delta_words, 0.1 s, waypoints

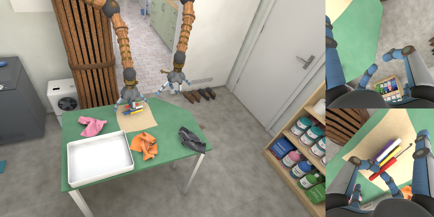R -143 955 957, 0 100 0, 45 0 -89, 9, tips 0 -14 162, 129 0 171, 0 15 162, -116 0 177. L 170 890 1097, 0 100 0, -50 0 87, 26, tips 0 23 163, 146 0 158, 0 -23 163, -146 0 158. Base. Camera 1860, 7 70 71, 100 -9 0

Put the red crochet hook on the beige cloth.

R right 4 down 7 away 3 cw 2 close 9t500504497i500500500m500495496r500500500 L right 0 open 1t500500500i500500500m500500499r499500500
